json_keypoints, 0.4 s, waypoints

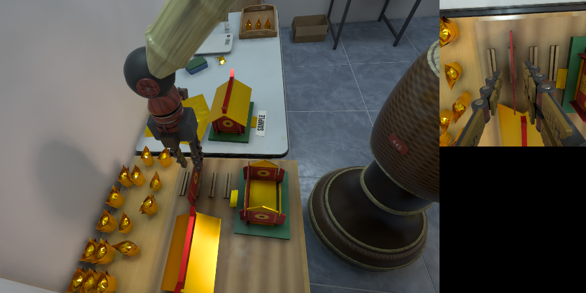R 758 -89 121, 0 1 -100, -94 35 0, 30. Base. Camera 691 246 605, -3 -59 -80, -96 23 -13
{"arm": {"points": [758.2, -89.5, 241.4, 781.6, -97.5, 121.4, 734.8, -80.0, 121.5]}, "base": [0.0, 0.0, 0.000]}

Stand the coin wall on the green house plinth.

{"arm": {"points": [759.0, -88.3, 211.4, 782.5, -96.2, 91.3, 735.5, -79.1, 91.4]}, "base": [0.3, 0.0, 0.000]}
